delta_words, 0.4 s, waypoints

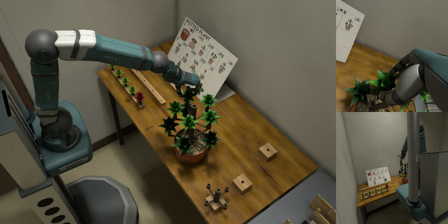R 78 890 829, 2 100 7, 99 -3 14, 28, tips 15 17 124, 16 76 125, 7 44 74. Base. Camera 1976, 0 77 64, 100 0 0

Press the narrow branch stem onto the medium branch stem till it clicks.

R left 1 up 36 close 1t500500500i500500500m500500500 B500500500
